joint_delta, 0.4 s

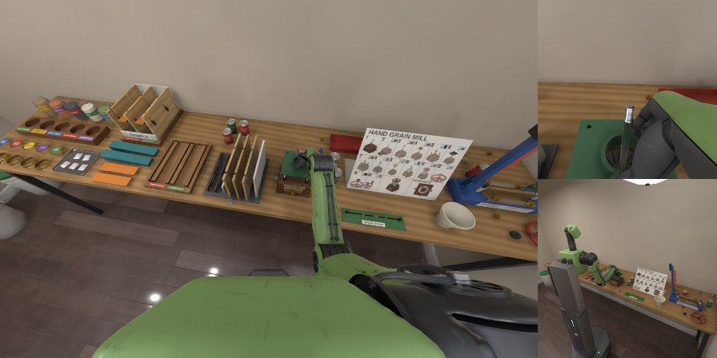R joints 15 0 91 -62 41, 608 -136 168, 24 39 -89, 85 -52 0, 34, tips 14 13 124, 14 80 125, 6 45 63, -10 43 56. Torso joints 922. Base. Head 0 58. Camera 120 -1 803, 53 0 -85, 0 -100 0

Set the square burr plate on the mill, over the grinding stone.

R496500492512500485t503523496i503477496m500500500r500500500 B500500500
